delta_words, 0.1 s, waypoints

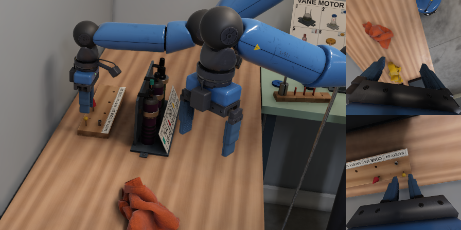R -188 793 1402, 0 100 0, -13 0 -99, 27. L 111 556 894, 0 100 0, 75 0 -66, 94. Base. Camera 881, 4 50 87, 100 -8 0

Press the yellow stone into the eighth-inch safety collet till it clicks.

R down 6 L right 0 B500500500
